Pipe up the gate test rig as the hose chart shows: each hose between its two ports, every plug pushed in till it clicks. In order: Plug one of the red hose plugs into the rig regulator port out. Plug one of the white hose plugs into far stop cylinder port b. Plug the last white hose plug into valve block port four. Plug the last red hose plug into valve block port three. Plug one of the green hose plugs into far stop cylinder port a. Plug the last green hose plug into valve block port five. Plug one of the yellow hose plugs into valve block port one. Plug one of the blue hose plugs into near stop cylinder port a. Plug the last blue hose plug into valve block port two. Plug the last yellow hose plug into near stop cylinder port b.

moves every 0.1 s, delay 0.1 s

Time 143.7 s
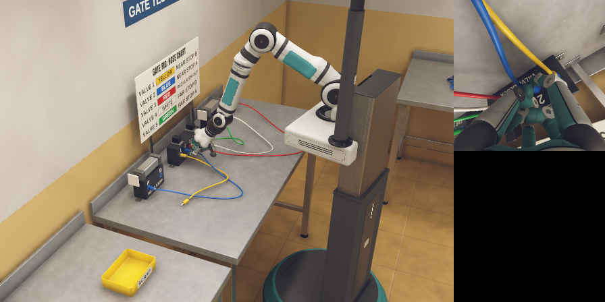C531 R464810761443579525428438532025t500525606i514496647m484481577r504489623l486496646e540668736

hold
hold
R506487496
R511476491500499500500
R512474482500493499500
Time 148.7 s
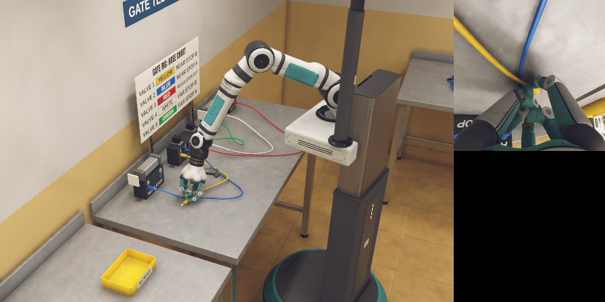C531 R464820682477593472441464428025t500526605i511499645m484481577r504489623l492501644e534676708

Ri481501488l518501488
Ri481501487
hold
hold
hold
R501487501
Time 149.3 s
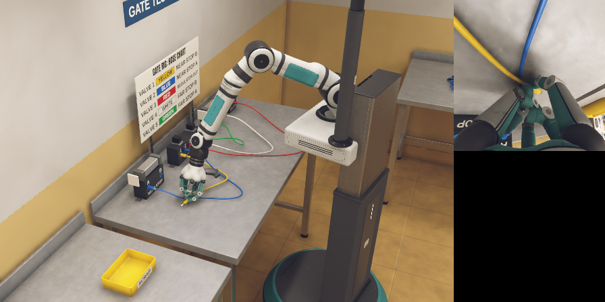C531 R464820682477593472441464428025t500526605i511499644m484481577r504489623l492501644e534676708

R500476502499502501500
R500477504496507503500
R500486505494511505500
R500491505494512505500
R499493505495512505500
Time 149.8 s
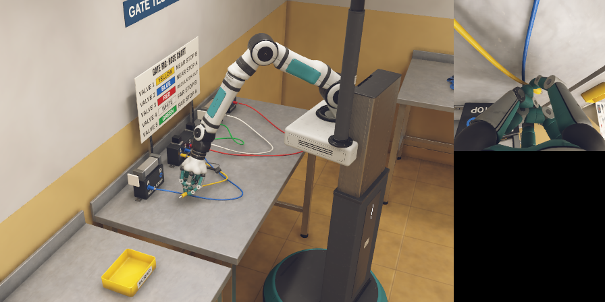C531 R463811684468590469434456439025t500525606i511499644m484481577r504489623l492501644e538669710

R499495506496511505500
R499496507496511505500
R498496507496511505500
R498496507497512505500
R497497507497513506500
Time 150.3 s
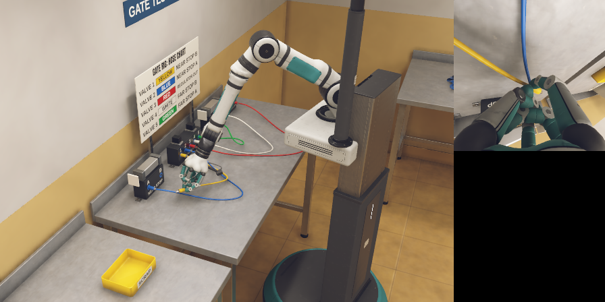C531 R461809687454584472428446457025t500526605i511499644m484481577r504489623l492501644e539667711

R497498508498513505500
R496498509498514505500
R496498509498516505500
R496499510499517504500
R495500511499518503500
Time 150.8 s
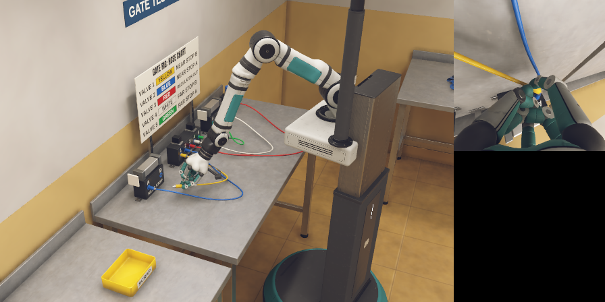C531 R458809692441579483424438479025t500526605i511499644m484481577r504489623l492501644e539668709

R495500511500519502500
R494500511500519501500
R494500511500518500500
R494500511500518499500
R495500511500518497500
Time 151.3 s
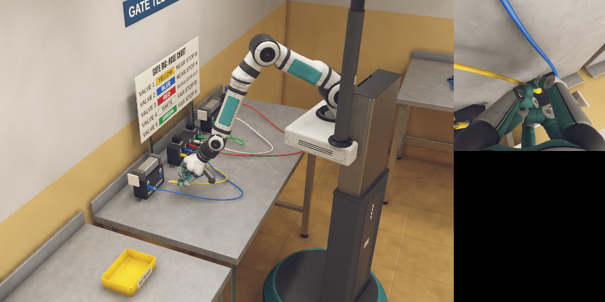C531 R454810698437578502422437503025t500525606i511499644m484481577r504489623l492501644e539669706

R495500509500516496500
R495500508499515496500
R495500508499515497500
R495500509499515496500
R494500509499512496500
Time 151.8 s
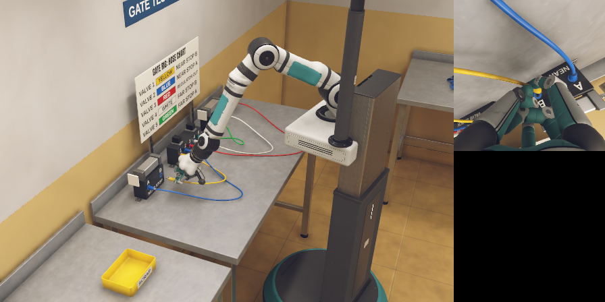C531 R451811703447583519423444529025t500525605i511499644m484481577r504489623l492501644e538672704

R491499510499507498500
R491499509
hold
hold
hold
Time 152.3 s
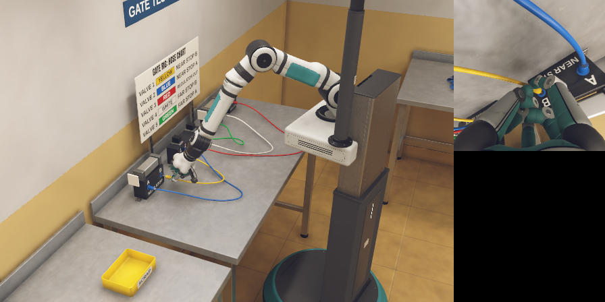C531 R447811707450584522423445534025t500526605i511499644m484481577r504489623l492501644e536674705

hold
R500499502499503498500
R498499502498505496500
R497498502498506496500
R498498502499506496500
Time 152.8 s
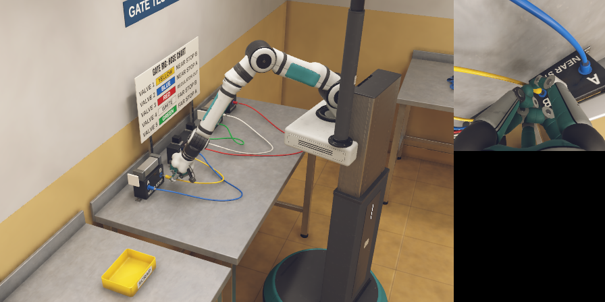C531 R446811707454586522423449538025t500526605i511499644m484481577r504489623l492501644e536675705

R498498502
R497499502
R497499503
R497499503
R497498502
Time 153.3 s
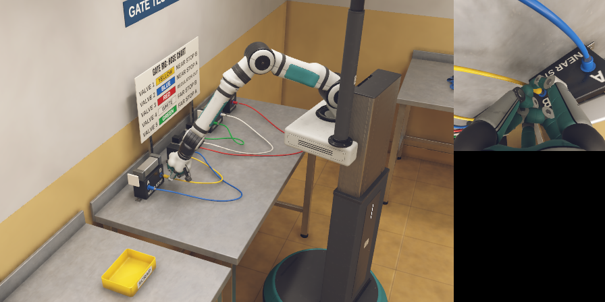C531 R444811708458587524423451542025t500525606i511499644m484481577r504489623l492501644e535677706

R497497502
R497496502
R496496503
R495497503500500502500
R494497503501500504500
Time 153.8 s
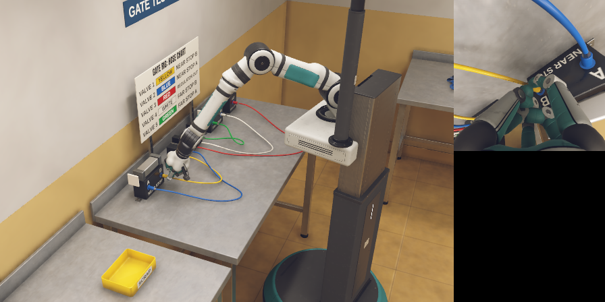C531 R442810709457587524424451542025t500526605i511496645m484481577r504489623l493498644e534677706

R494497503502500506500
R494496503503500508500
R493496504504500508500
R491496504503500508500
R489496504502500506500
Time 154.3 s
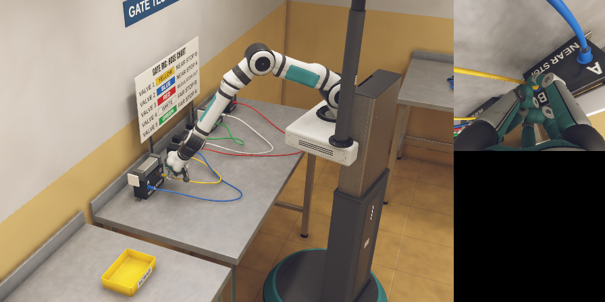C531 R441809710449581528429442539025t500526604i511491645m484481577r504489623l493494644e534678705

R488496505i482510486l518509487
R487496506l518509488
R488496506i482510487l518509487
R486496507
R485496507
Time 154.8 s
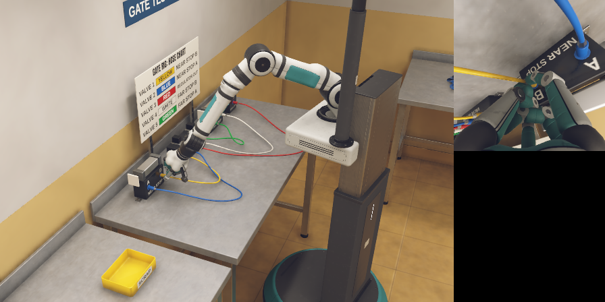C531 R438808711447580528430440539025t500525605i510486645m484481577r504489623l492489645e534679705

R485497507
hold
R487498506
hold
R489499505
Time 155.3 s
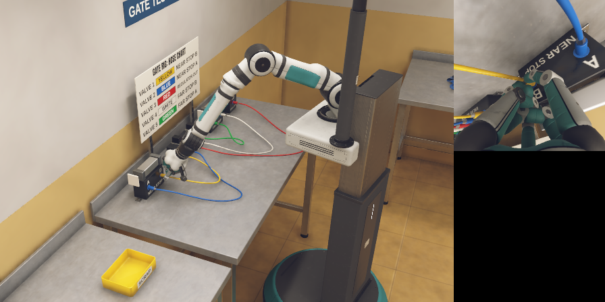C531 R438808711447580528430440539025t500526605i510484645m484481577r504489623l492486645e534679706

R494501503
R501503500
R507505498
R510505497
R508502498i482506488l518505488
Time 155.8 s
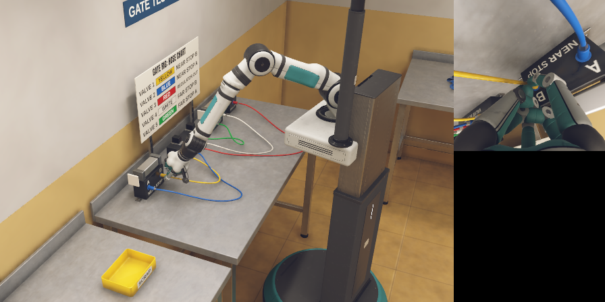C531 R440809710446579529431439539025t500526605i511495644m484481577r504489623l493497644e534678705

Ri482501489l517499490
Rl516497490
hold
Ri499500497l498499499
Ri509497500l491497501
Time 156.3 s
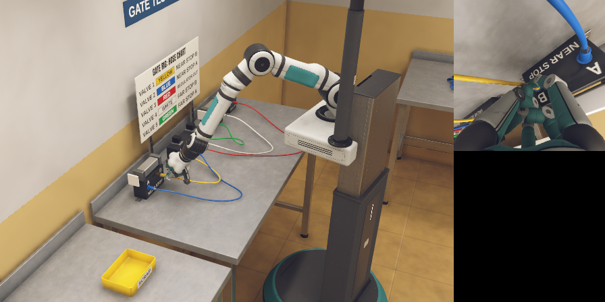C531 R441810710446579529431438539025t500526605i512497644m484481577r504489623l493500643e534678704

Ri509497500l491497501
Ri510497501l491497501
Ri500499502l496498502
R501499500i495501501l500499502
Ri492502501l503499502
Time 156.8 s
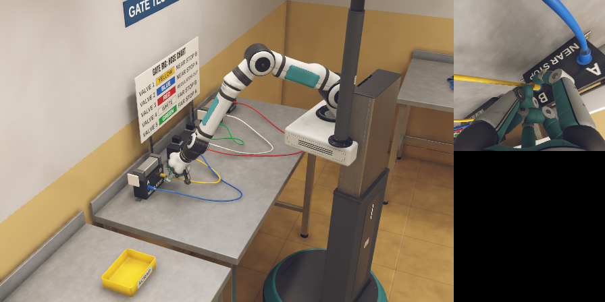C531 R441810709446579529431439539025t500525606i519495645m484481577r504489622l483496645e535678704

Ri495501501
Rr509493484
hold
Rr509493484
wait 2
R508487498
R516473497
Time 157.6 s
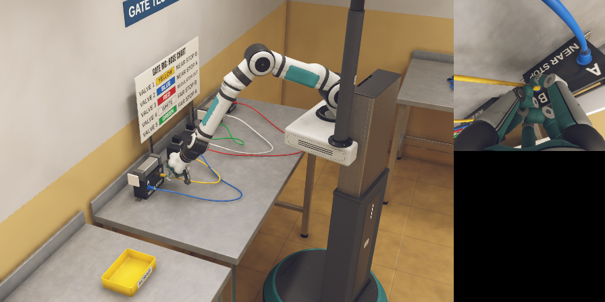C531 R441810709446579529431439539026t500525606i514496646m484481577r504489622l486496646e535678704

R527463498500499499500
R536461501499498498500
R541462505499498498500
R545465508499498497500
R547467510499498497500
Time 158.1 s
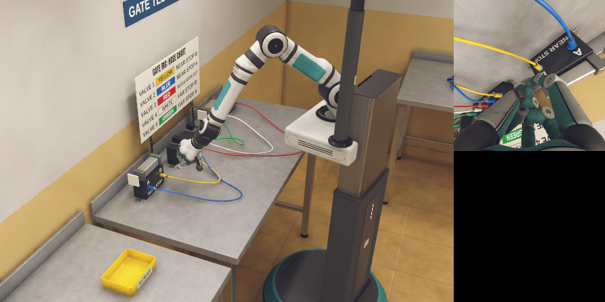C531 R458791709447580526429440537025t500526605i514496647m484481577r504489623l486496646e551654707

R546468510499498497500
R544470510499498497500
R540473509499498497500
R532480507500498497500
R523486505
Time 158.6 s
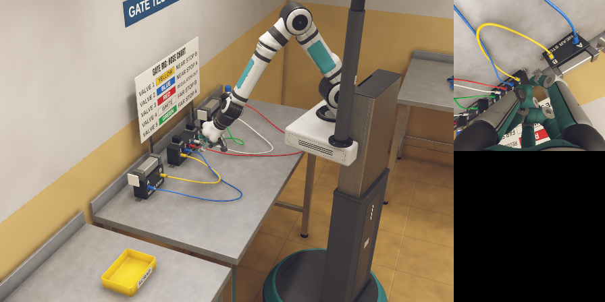C531 R481775714449583522424445535025t500526605i514496646m484481577r504489623l486496646e571639712

R512493502
R504497501
hold
hold
Rt500491517m507508540r498508511
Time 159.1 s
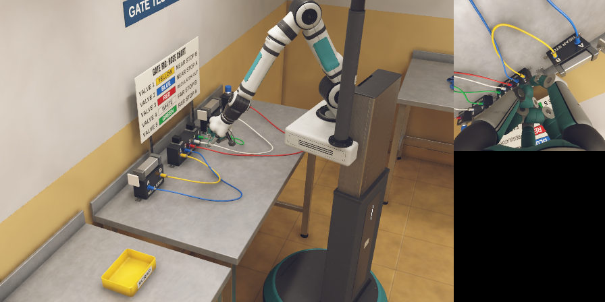C531 R485772715450584522423446534025t500526605i514496646m484481577r504489622l486496646e574637713

Rt500458541i503499500m520529565r488521521l496499500
Rt500455539i507498500m524534562r486523518l493498500
Rt500461524i509497500m525535543r491518510l491497500
Rt500470512i511496500m523529521r494516505l494498498
Rt500484503i511496501m519522512r493515503l490496500
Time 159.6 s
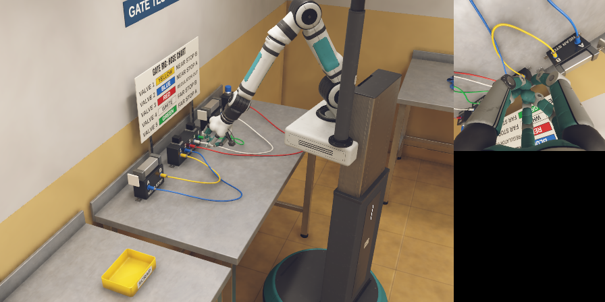C531 R485772715450584523423446534007t500485644i519494646m499504635r489510644l479494647e574637713

Rt500490500i512496500m516516506r492515501l489496500
Rt500489499i511496500m512513503r493514500l489496500
Rt500487500i511496500m509511501r492512500l489496500
Rt500487500i511496500m508510500r493511500l489496500
Rt500488500i511496500m507510500r493510500l489496500
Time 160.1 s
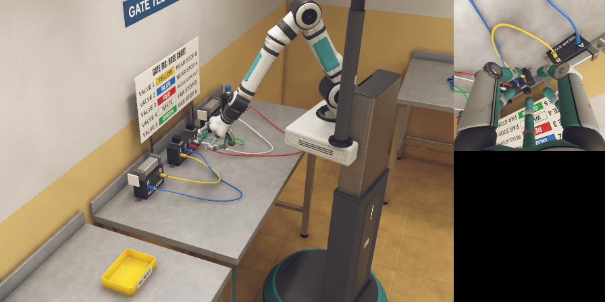C531 R485772715450584523423446534062t500460647i537488647m523532646r477532646l463488646e574637713

Rt500489500i511497500m507510500r493510500l489497500
Rt500489500i511497500m507510500r493509500l489497500
Rt500489500i512497500m507510500r493510500l489497500
Rt500489500i512496500m507510500r493509500l489496500
Rt500489500i512496500m507509500r493510500l488496500
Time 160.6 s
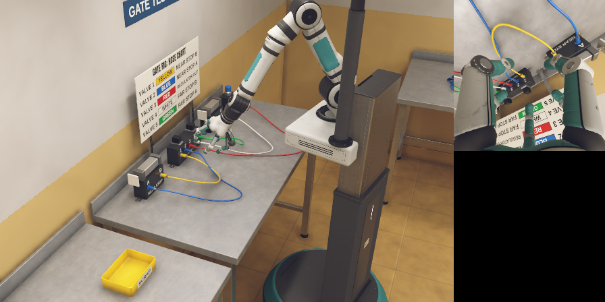C531 R485772715450584523423446534095t500444647i552483647m532545647r468545646l448483647e574637713

Rt500489500i511496500m507509500r493509500l488496500
Rt500489500i511496500m507509500r493509500l489496500
Rt500489500i511496500m507509500r493509500l489496500
Rt500490500i511497500m507509500r493509500l489497500
Rt500490500i510497500m507509500r493509500l489497500
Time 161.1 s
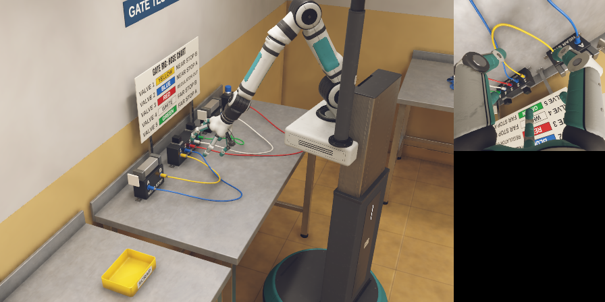C531 R485772715450584523423446534130t500426647i570477647m543559647r457559647l430477647e574637713

Rt500491500i510497500m506509500r494508500l490497500
Rt500492500i508497500m505507500r496507500l492497500
Rt500496501i505498500m503505500r497505500l495498500
hold
Rt500498500
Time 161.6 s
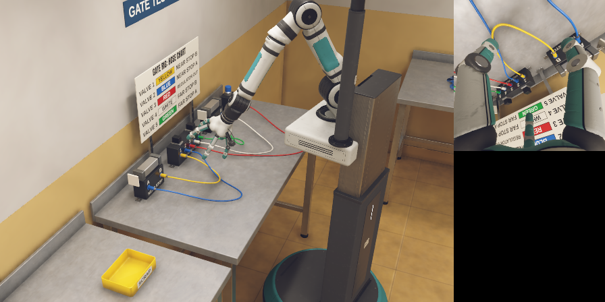C531 R485772715450584523423446534158t500412647i585472647m553572647r448572647l415472647e574637713

Rt500498499
hold
hold
hold
hold
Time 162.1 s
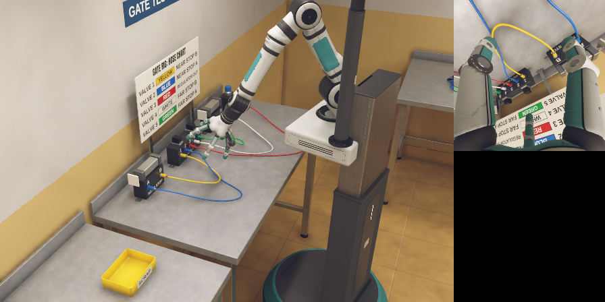C531 R485772715450584523423446534158t500410647i585472647m553573647r447573647l414472647e574637713

hold
hold
hold
hold
hold
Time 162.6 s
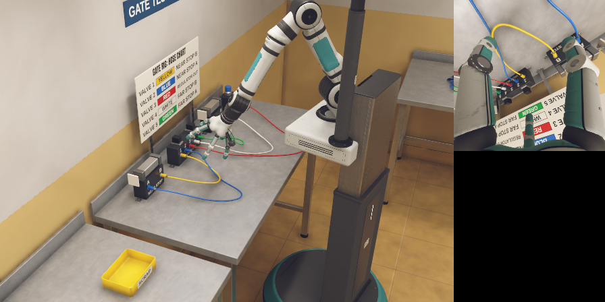C531 R485772715450584523423446534158t500410647i585472647m553573647r447573647l414472647e574637713

done
